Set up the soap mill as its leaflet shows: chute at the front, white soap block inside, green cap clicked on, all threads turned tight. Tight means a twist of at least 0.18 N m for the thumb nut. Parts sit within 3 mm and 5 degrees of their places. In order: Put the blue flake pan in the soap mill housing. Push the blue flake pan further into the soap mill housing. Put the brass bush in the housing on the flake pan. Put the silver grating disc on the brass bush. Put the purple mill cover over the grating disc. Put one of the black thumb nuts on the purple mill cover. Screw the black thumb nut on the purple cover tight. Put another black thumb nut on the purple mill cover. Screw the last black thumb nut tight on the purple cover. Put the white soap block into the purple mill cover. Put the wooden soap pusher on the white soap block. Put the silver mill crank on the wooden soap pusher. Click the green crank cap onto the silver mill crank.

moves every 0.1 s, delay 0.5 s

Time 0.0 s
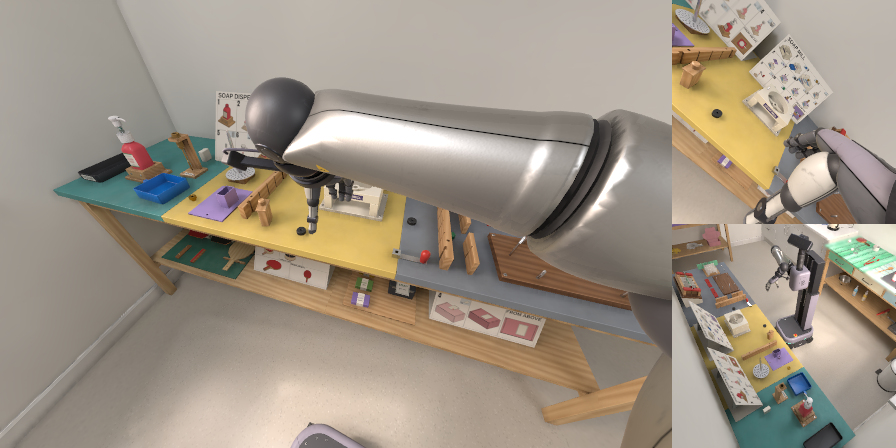C542 R495560326500600500540500592081t513490603i518589604m503590605r489590602e548521260 E524542

hold
R500498500
R500494500e500494500
R499488500e500488500
R499481499e500480500
R499475499e500476500
R500470499e500474499
R500469500e499474499
R500471500e499475500
R499473500e500475500
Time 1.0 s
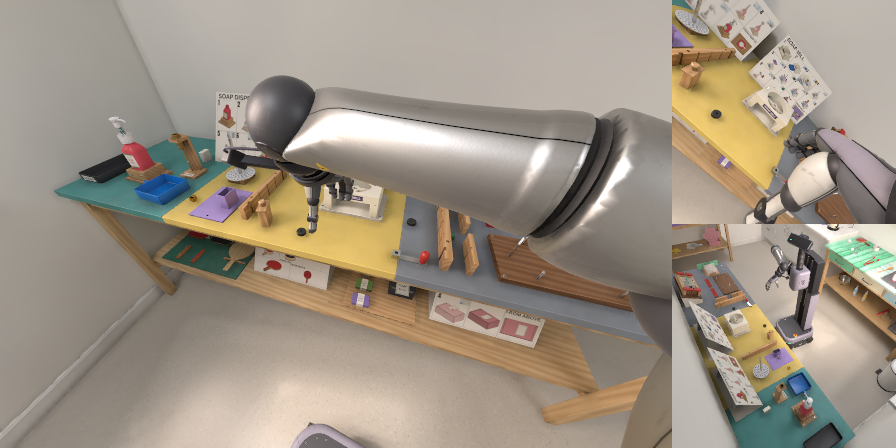C542 R495559326500600500540500592081t513490603i518589604m503590605r489590602e548520260 E524542

R499474500e500475500
R499476500e500475500
R500475500e500475500
R500475499e500475500
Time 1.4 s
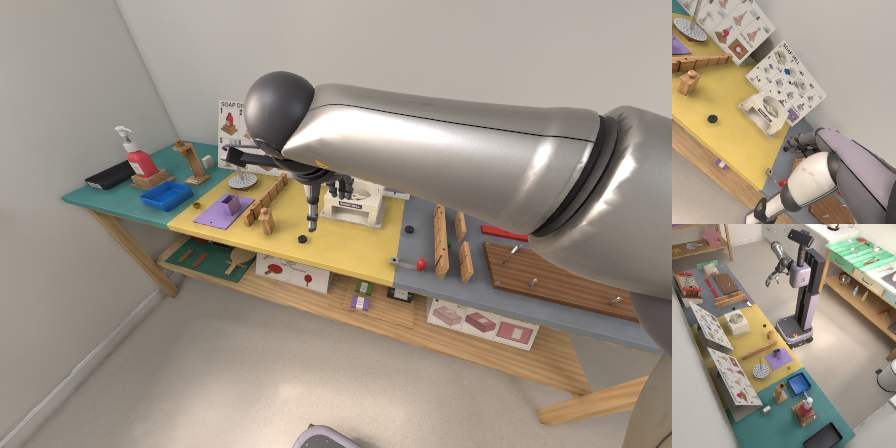C542 R495558326500600500540500592081t513490603i518589604m503590605r489590602e547519260 E524542

R500475499e500475500
R499475499e500475500
R499475500e500475500
R499475500e500475500
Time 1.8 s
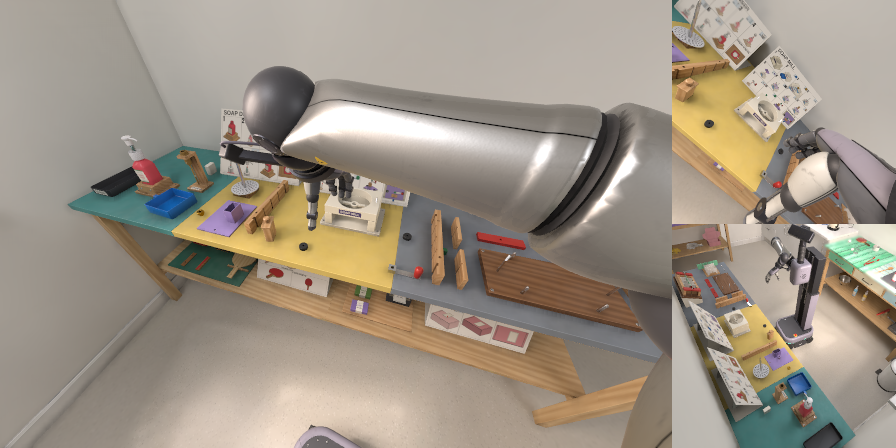C542 R495558326500600500540500592081t513490603i518589604m503590605r489590602e547519260 E524542

R500475500e500475500
R500475500e500475500
R500475500e500475500
R500475500e500475500
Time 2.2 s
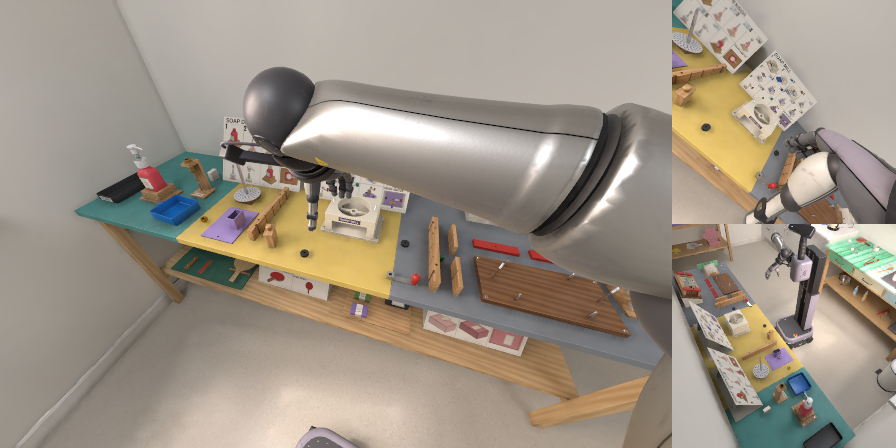C542 R495558326500600500540500592081t513490603i518589604m503590605r489590602e547519260 E524542

R499477500e501475501
R499481499e501476501
R499487499e501483501
hold
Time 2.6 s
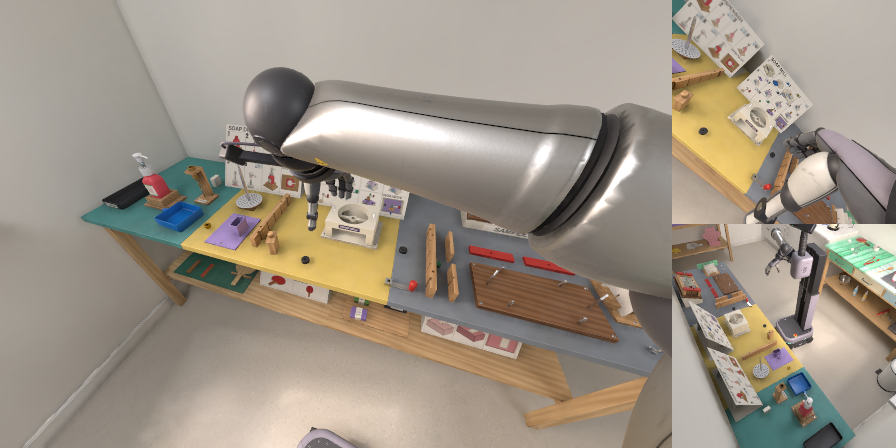C542 R495558326500600500540500592081t513490603i518589604m503590605r489590602e547519260 E524542

hold
R500499500
hold
hold
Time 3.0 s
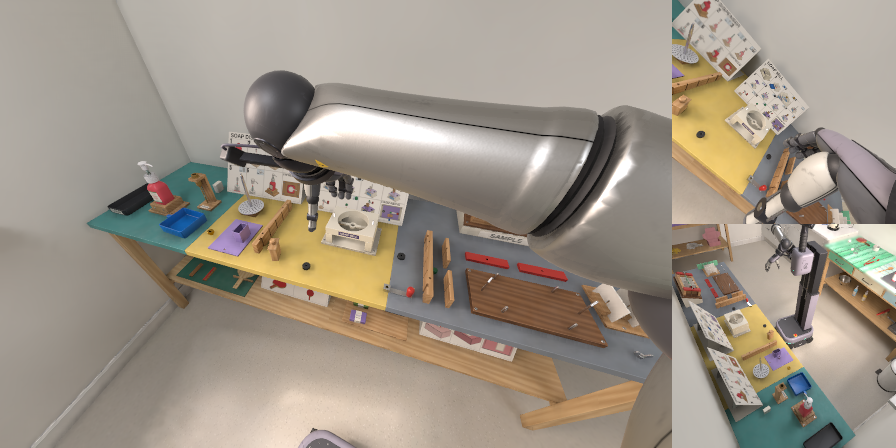C542 R495559326500600500540500592081t513490603i518589604m503590605r489590602e548520260 E524542

E496500
E476502
E446506
E414509
E395511
E395511
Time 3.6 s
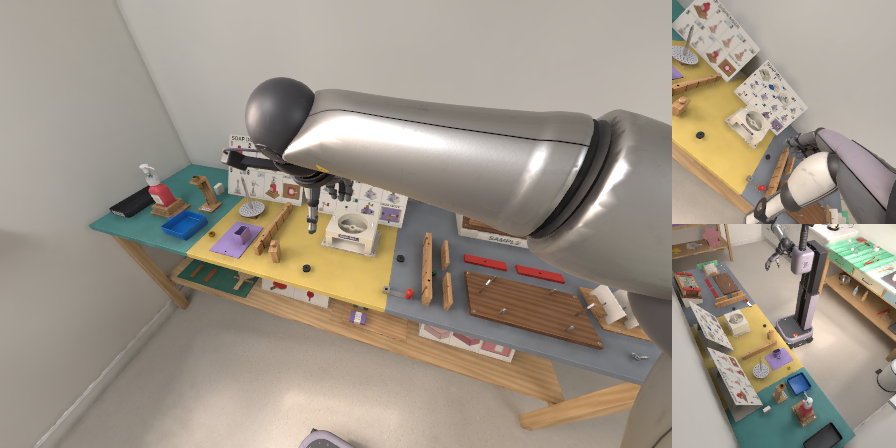C542 R495560326500600500540500592081t513490603i518589604m503590605r489590602e548521260 E523542

E415509
E447506
hold
hold
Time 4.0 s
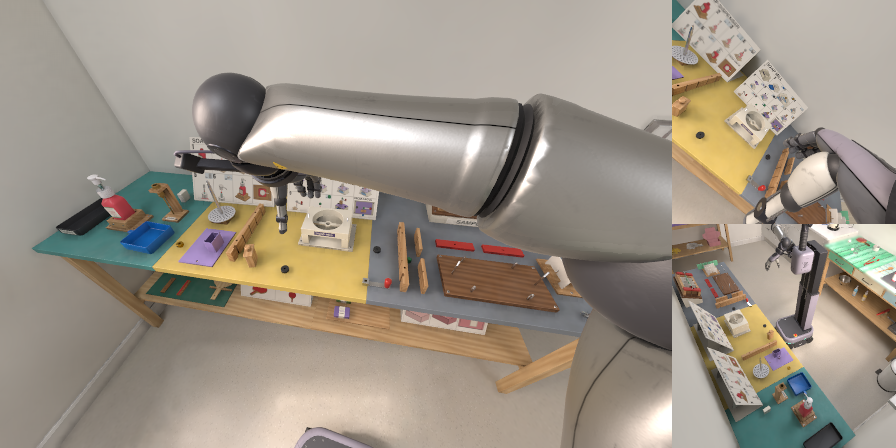C543 R471559323500600500516500599081t513490603i518589604m503590605r489590602e539520272 E509544

hold
hold
hold
hold
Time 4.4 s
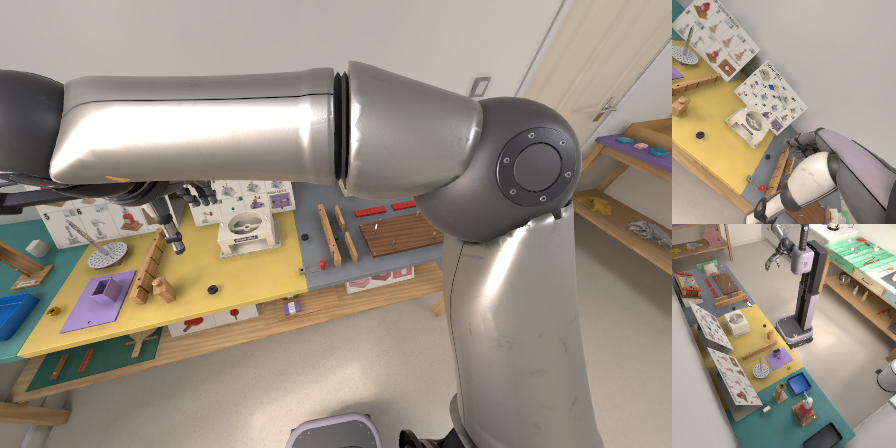C545 R441558308500600500482500598081t513490603i518589604m503590605r489590602e522519283 E489546

hold
Rr500498500
Ri501500500m501500500r500479500
Ri502500500r501453487
Rm502500500r502449465
Rr502466454
Rr501489468
Rr501499485
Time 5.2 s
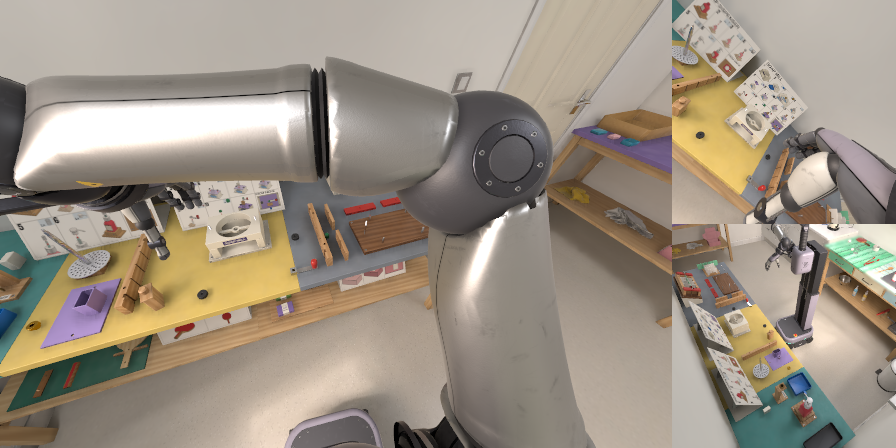C546 R440558307500600500480500598081t513490603i518589604m503590605r489588602e521519283 E488546

Rr500500495
hold
B503503503
B507508507
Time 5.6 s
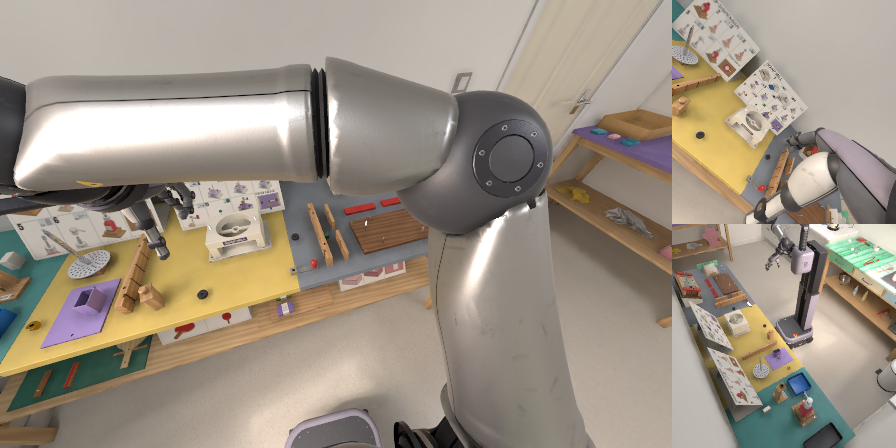C546 R440558307500600500480500598081t513490603i520589604m505590605r491534564e521519283 E488546

B511513512
B515519517
B520524521
B524529525
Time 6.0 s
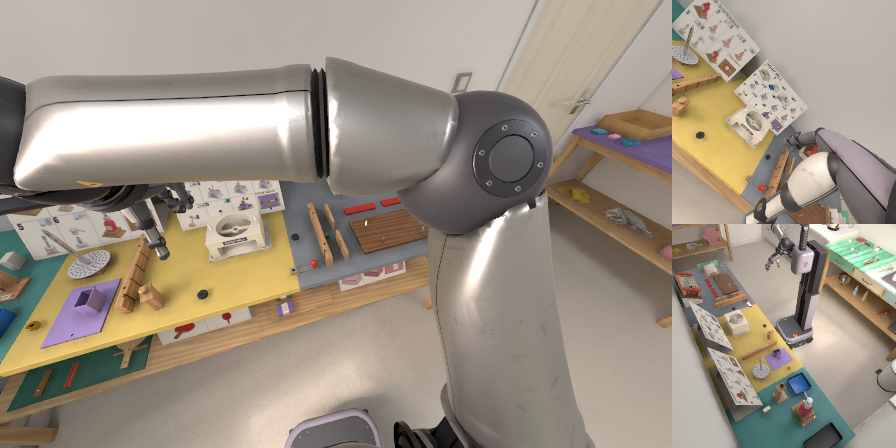C546 R440558307500600500480500598081t513489603i520589604m505590605r491534556e520519284 E488546

B527533529
B530537533
B533541536
B536545540
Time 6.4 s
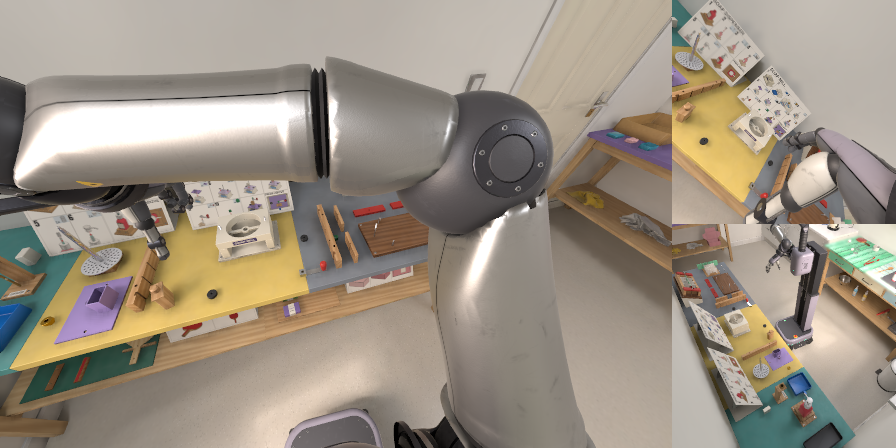C546 R439558307500600500480500598081t513489603i520589604m505590605r491534555e518519285 E488546

B539548542
B541551544
B542553546
B543554548
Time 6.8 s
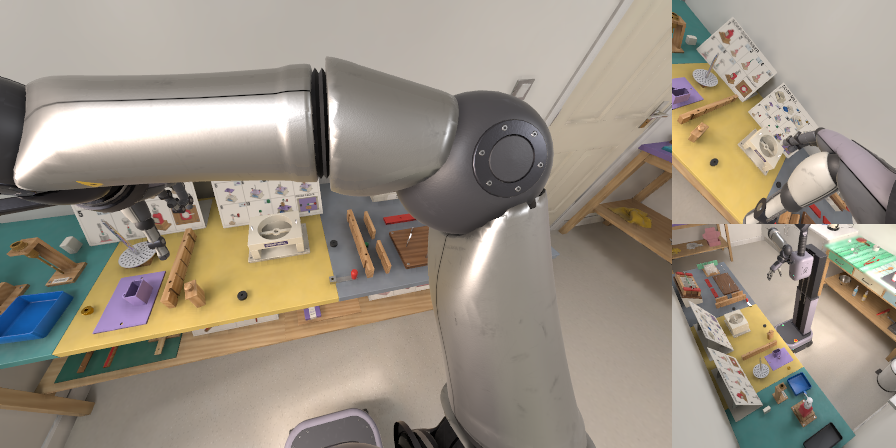C546 R439558307500600500480500598081t513489603i520589604m505590605r491534555e516519285 E488546

B543556549
B544557550
B544556550
B544555549
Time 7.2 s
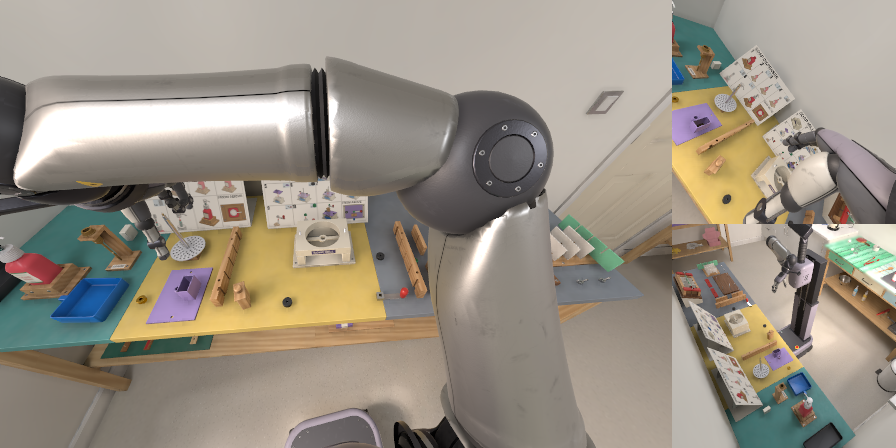C546 R439558307500600500480500598081t513489603i520589604m505590605r491534555e516519285 E488546

B544555547
B543553546
B540551545
B538549543
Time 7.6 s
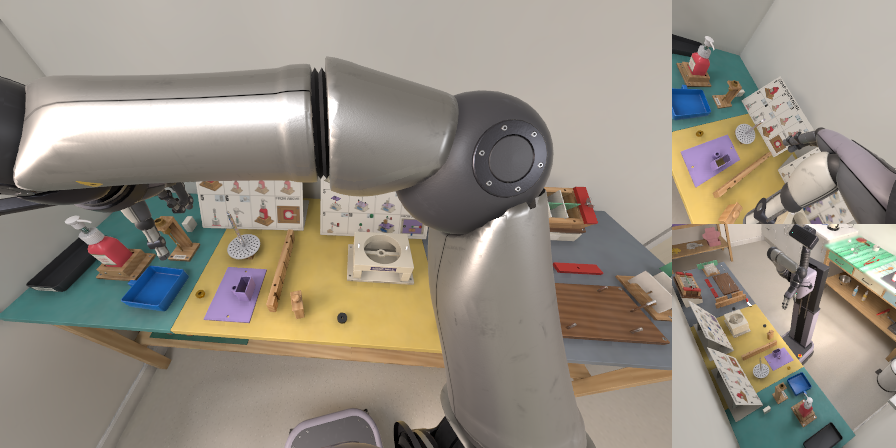C546 R439558307500600500480500598081t513489603i520589604m505590605r491534555e516519285 E488546

B536546540
B534542537
B531538534
B528533530
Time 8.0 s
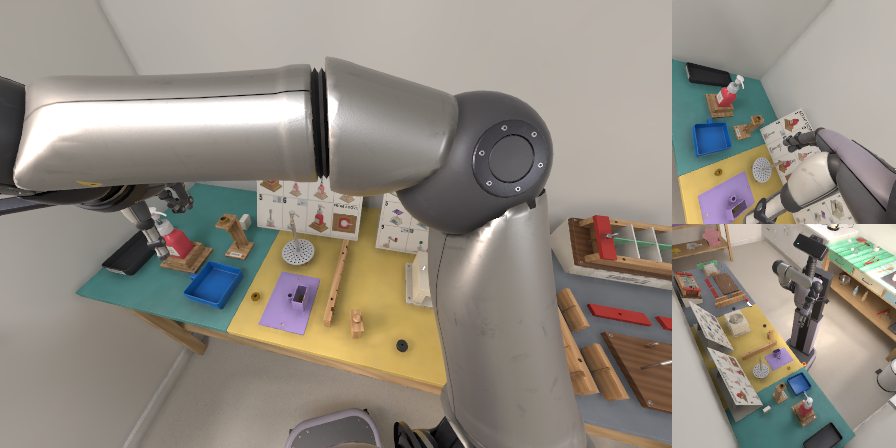C546 R440558307500600500480500598081t513489603i520589604m505590605r491534555e517519285 E488546

B524529526
B520524522
B516519517
B512514513
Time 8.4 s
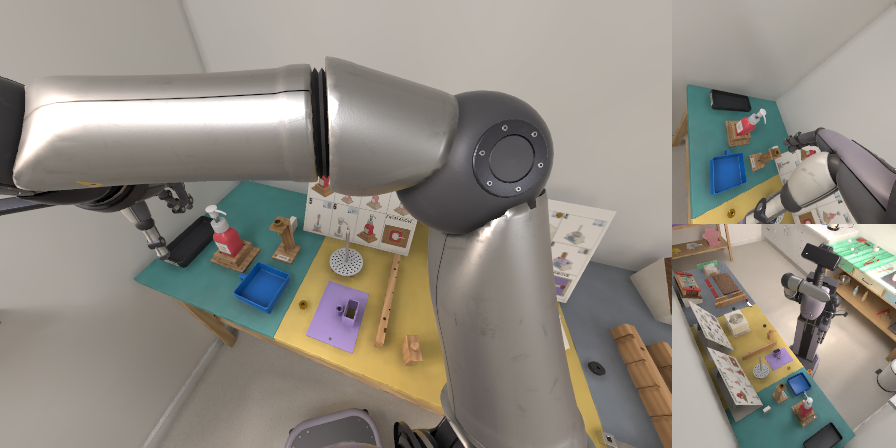C546 R440558307500600500480500598081t513489603i520589604m505590605r491534555e518519284 E488546

B508509508
hold
hold
hold
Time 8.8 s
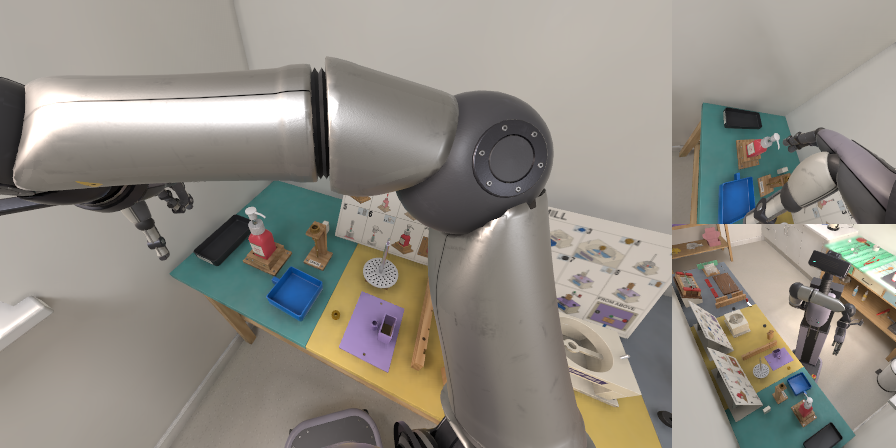C546 R440558307500600500480500598081t513489603i520589604m505590605r491534555e520519283 E488546

hold
hold
hold
hold
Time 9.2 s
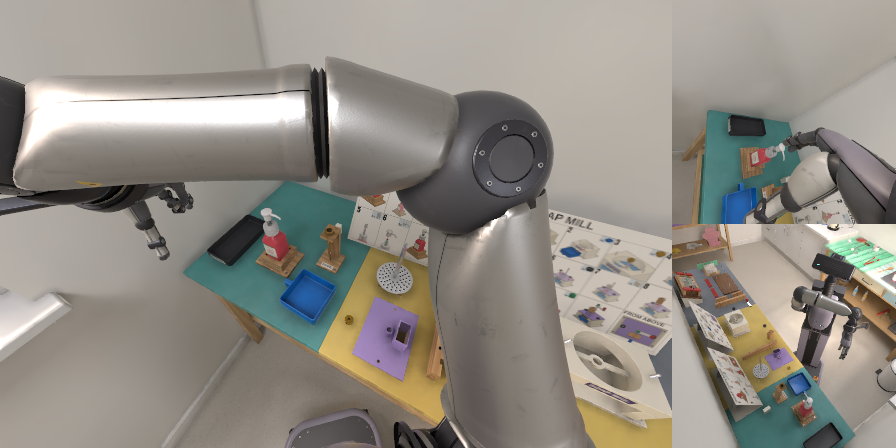C546 R440558307500600500480500598081t513489603i520589604m505590605r491534555e521519283 E488546

hold
hold
R499500500500499500500
R499500501501497500500
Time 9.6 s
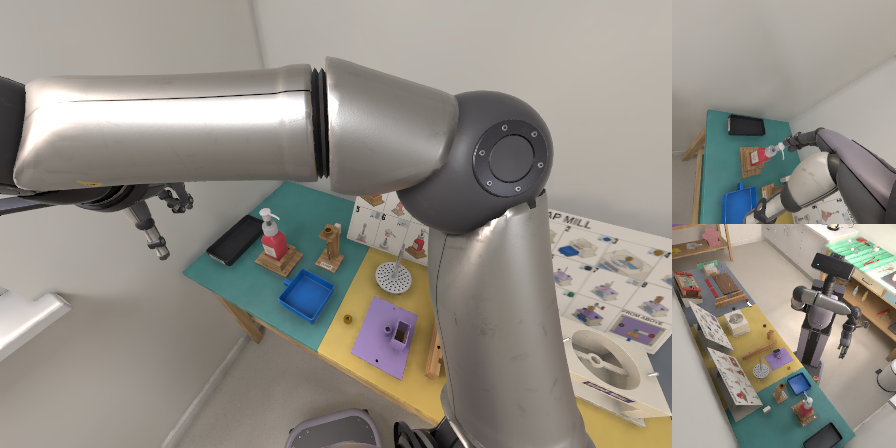C546 R440558307500600500480500598081t513489603i520589604m505590605r491534555e521519283 E488546

R498500502502495501500
R497500502503491502500e507505510
R496500503505487503500
R495499505506483504500e513512518
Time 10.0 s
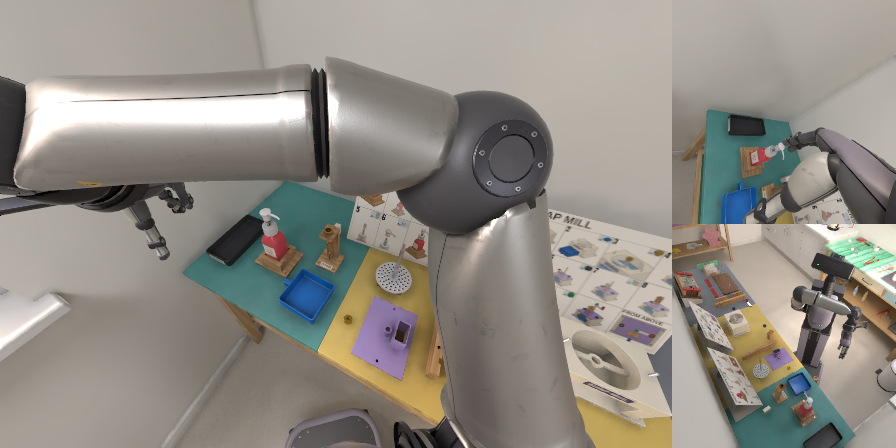C546 R440558307500600500480500598081t513489603i520589604m505590605r491534555e521519283 E488546

R494497506508480505500e516515520
R494495505511477507500e519519523
R494491505514475508500e522521524
R494487504517473510500e525524525
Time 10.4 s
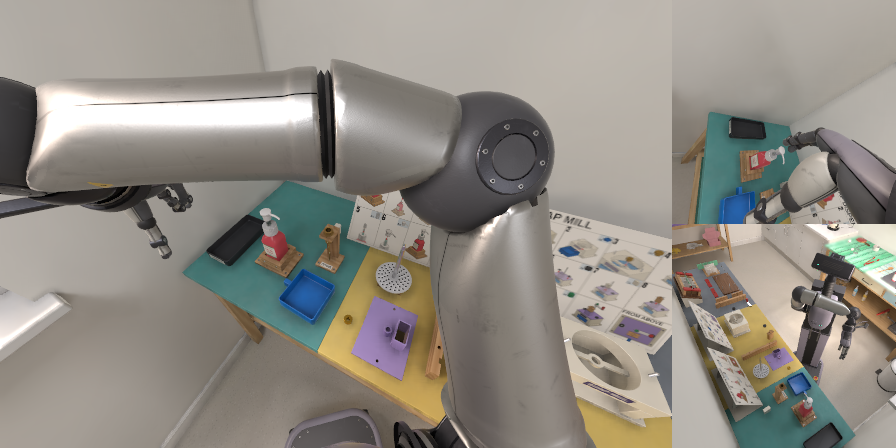C546 R439558308498600502472497596081t513489603i520589604m505590605r491534555e523521286 E488546

R495482503520472512500e527528525
R497476502524472515500e530531524
R499469500527474519500e531533522
R501460497529476523500e531533519
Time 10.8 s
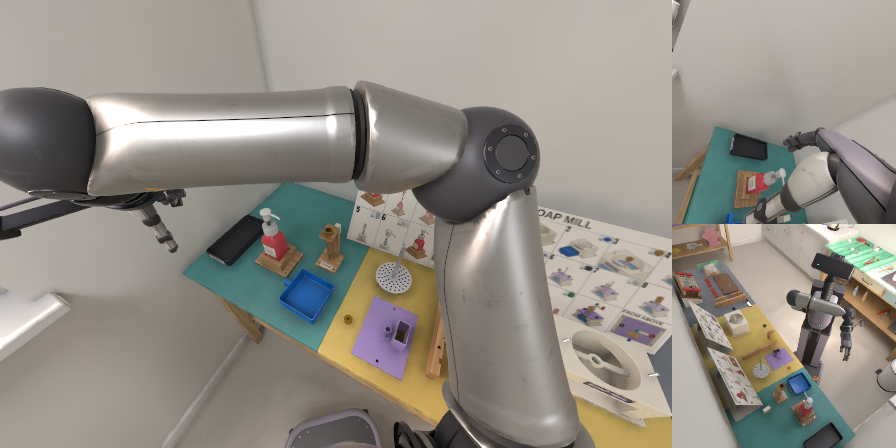C546 R436557310490599512450485585081t513489603i520589604m505590605r491534555e529526293 E488546

R500453492529478527500e528529514
R498446485525478532500e522525510
R492443474518475535500e514516506
R486447464508471533500e505506502
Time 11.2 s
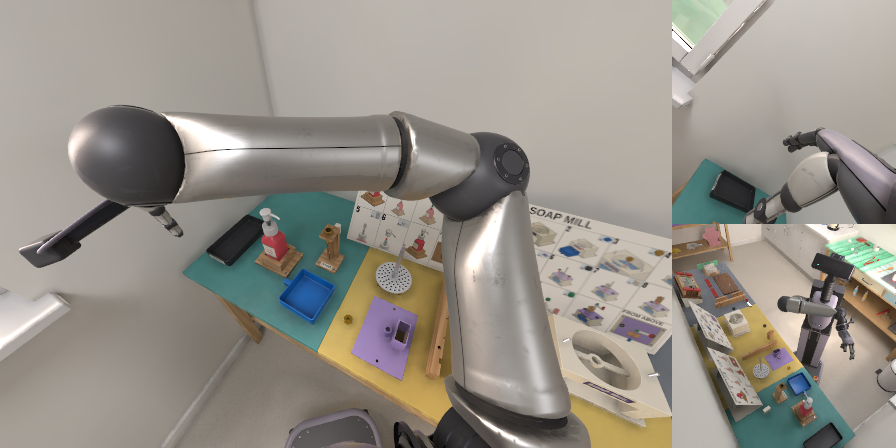C546 R434550312468590530430457557081t513489603i520589604m505590605r491534555e539536302 E488546

R482458457499467525500e496497499
R479472455493466515500e490490496
R479486456489466505500e486486495
R481498458487467496500e484483493
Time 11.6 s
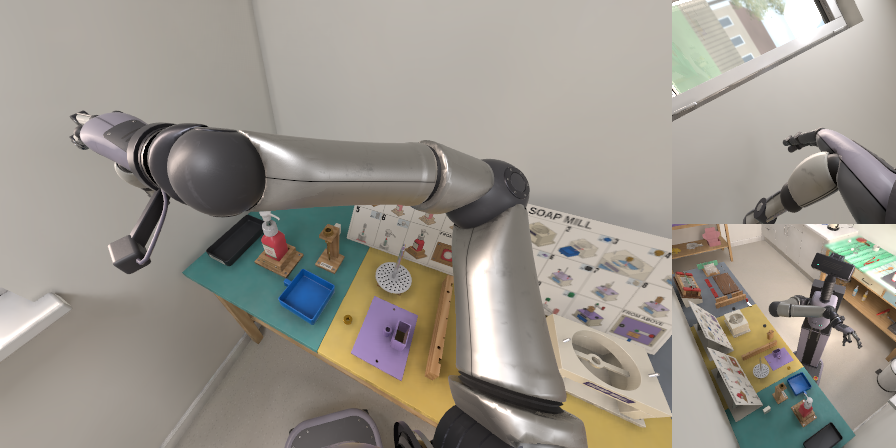C546 R433532309432560542441421518081t513489603i520589604m505590605r491534555e547545306 E488546

R483509462487470488500
R486519468487474480500e483482491
R489527474487479473500e484482490
R493534482487484466500e484482488
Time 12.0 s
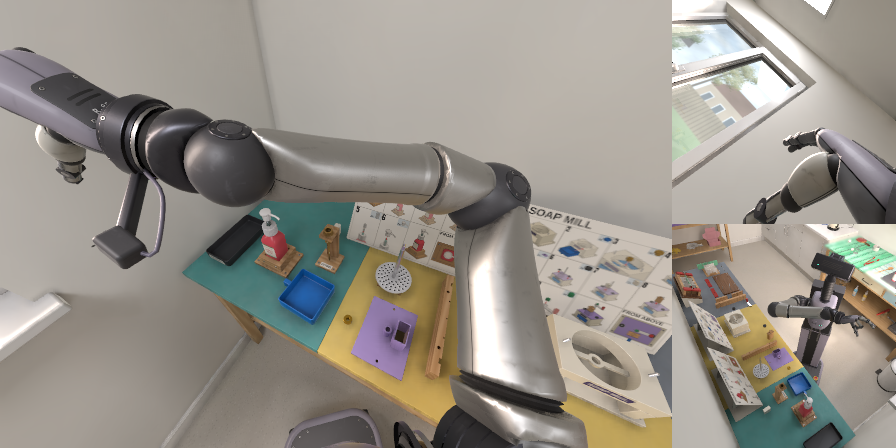C546 R426517294408537510463407500081t513489603i520589604m505590605r491534555e545542304 E488546

R496539490487491461500e484483488
R500542499488499458500e485483487
R503543506490506457500e485484487
R507542512493513457500e486486488
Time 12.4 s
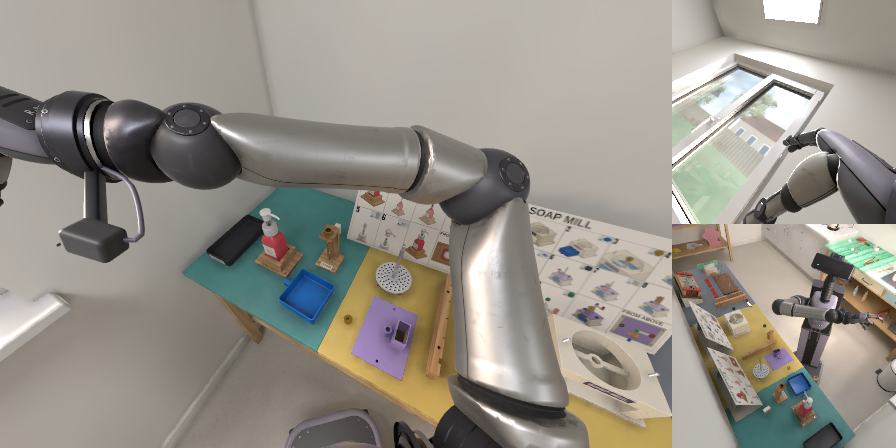C546 R421521280418549471449414499081t513489603i520589604m505590605r491534555e539536301 E488546

R510540517495519457500e485488488
R513537521498524459500e486490489
R515534524501528463500e486492491
R516529526504531467500e487494492
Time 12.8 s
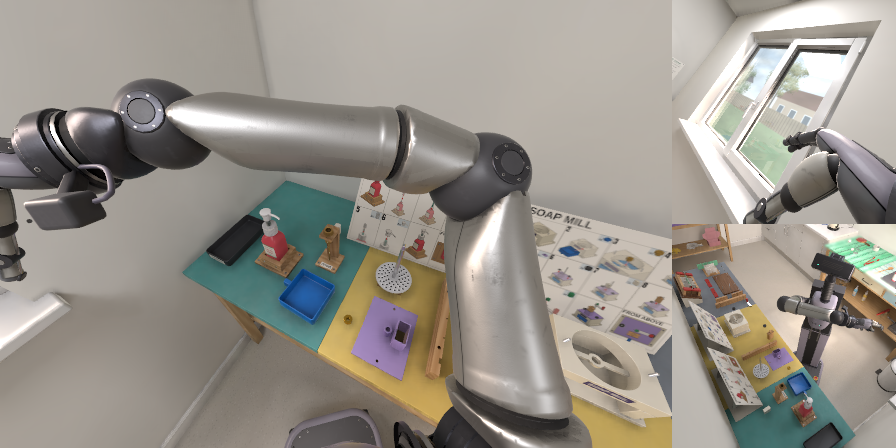C546 R421536276451574455416446504081t513489603i520589604m505590605r491534555e534530297 E488546

R517524526507533471500e487496494
R517518526510534476500e488497495
R516513525512533481500e488499496
R514507524514532486500e489500497
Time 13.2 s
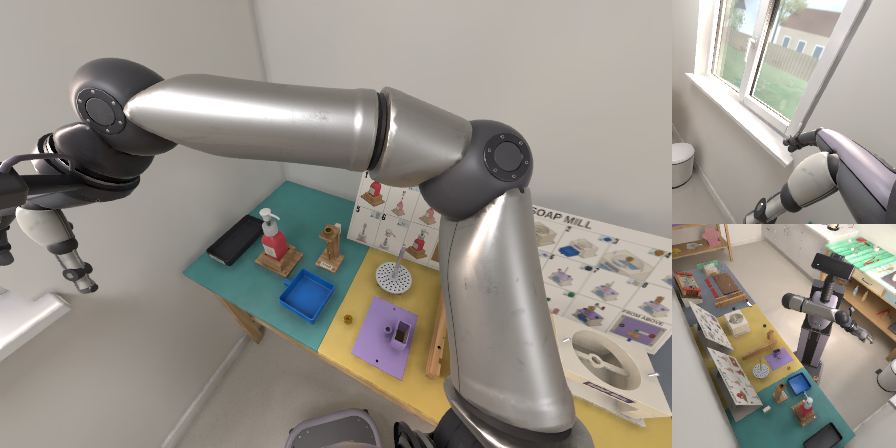C546 R426551283483589457404495527081t513489603i520589604m505590605r491534555e529527294 E488546

R512503521514530490500e490501498
R510499519514528493500e490501498
R509497517514525496500e492501499
R507495514513521498500e493501499
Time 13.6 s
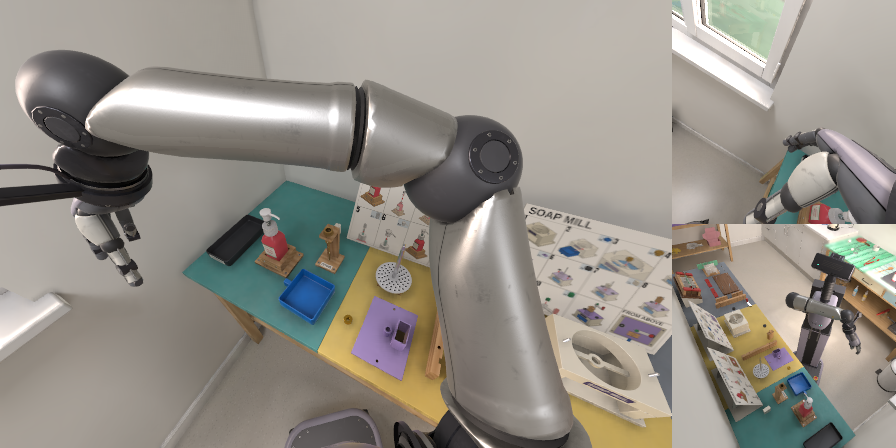C546 R432560293500595468425521563081t513489603i520589604m505590605r491534555e525526292 E488546

R506494511511518500500e495501499
R505494509509514501500e496501499
R503495506507511501500e497501499
R502496504505507501500e497501500
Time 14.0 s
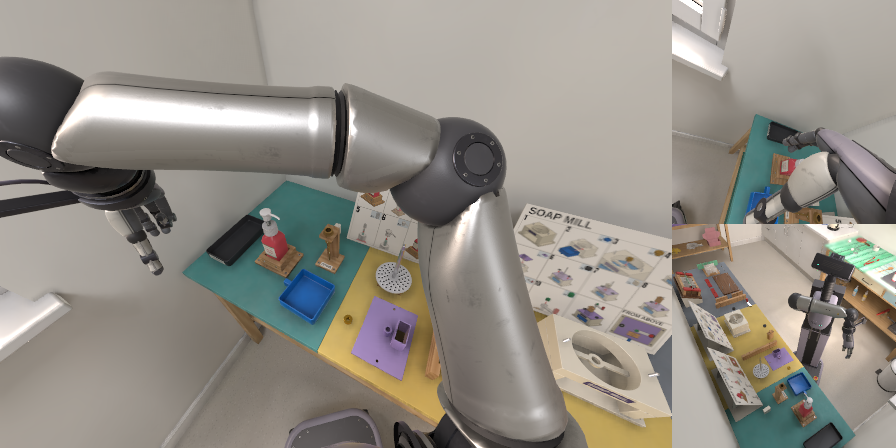C546 R437561301503599484455516588081t513489603i520589604m505590605r491534555e521526291 E488546

hold
hold
hold
hold
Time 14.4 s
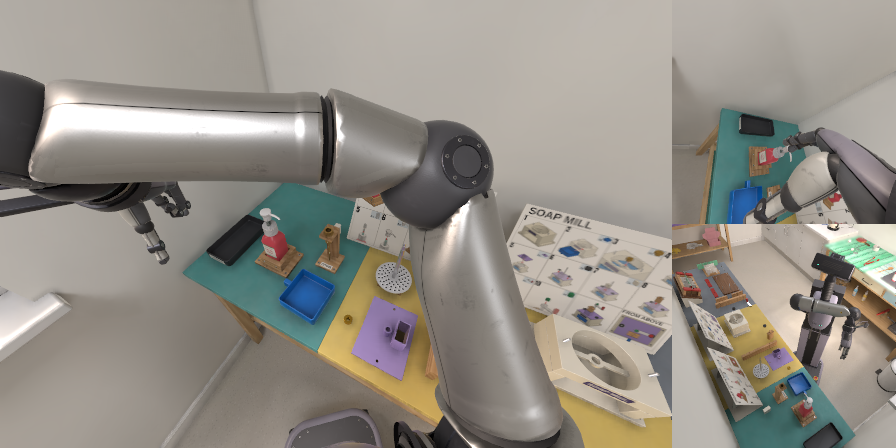C546 R439559306501600496475504597081t513489603i520589604m505590605r491534555e520527291 E488546

hold
hold
hold
hold
R508511510500505500500
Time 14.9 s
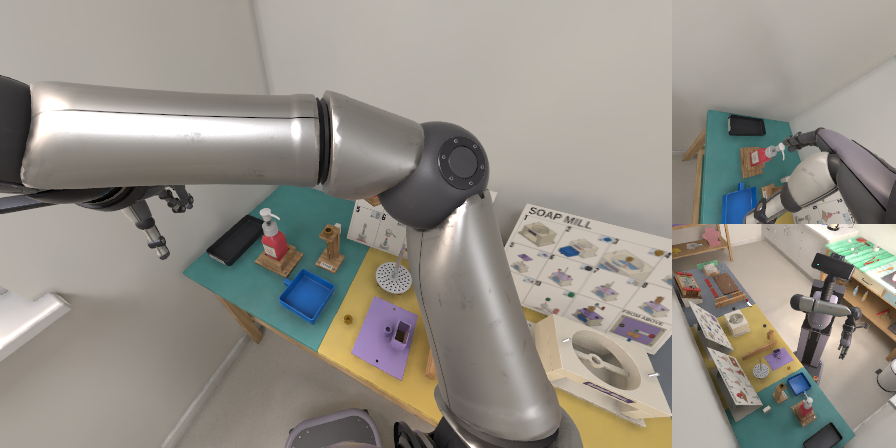C546 R439558307500600500480500598081t513489603i520589604m505590605r491534555e519527291 E488546

R516523522500510500500
R524535533500515500500
R528541538500518500500e516515517
R529544539500519500500e515517518
R528546539500519499500e513519517
R527548537501518499500e510519515
R526550535501518499500e508520514
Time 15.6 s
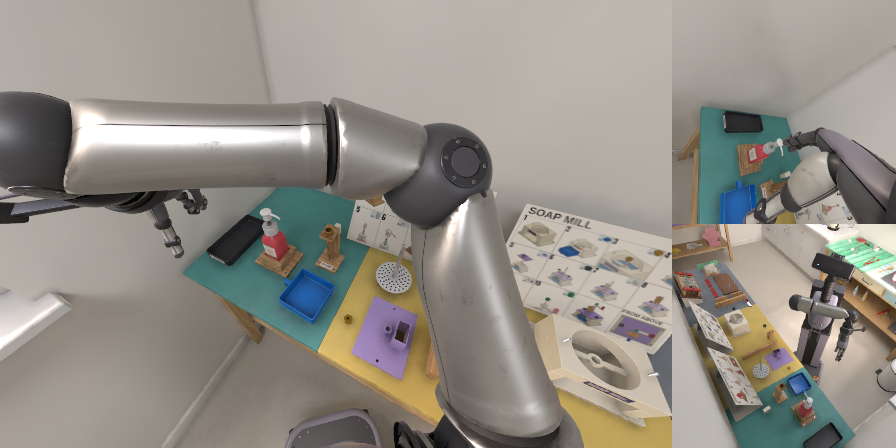C546 R444565313500600500489500599081t513489603i520589604m505590605r491534555e523529294 E488546

R524553532500518500500e505522514
R522555529500519500500e501524514
R520557526500519500500e498526513
R518559522501519500500e494528512
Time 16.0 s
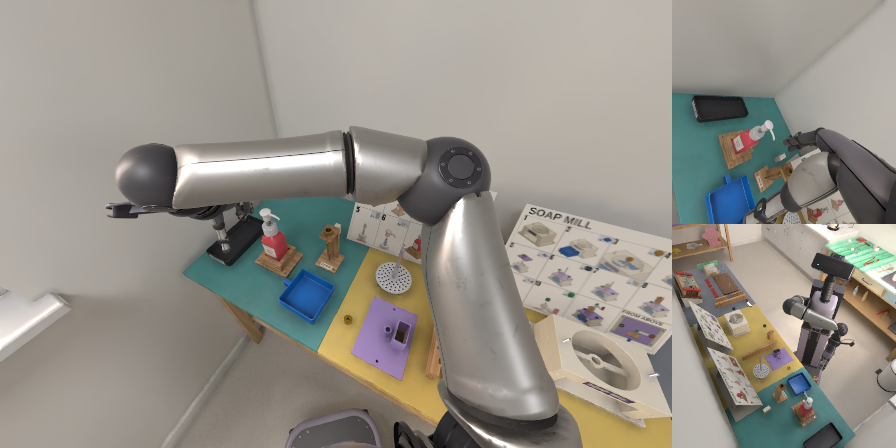C546 R454581327500600500512500599081t513489603i520589604m505590605r491534555e527535300 E488546

R515561519501518500500e491532512
R513563516501518500500
R510564512500518500500
R507565509500518500500e481540507
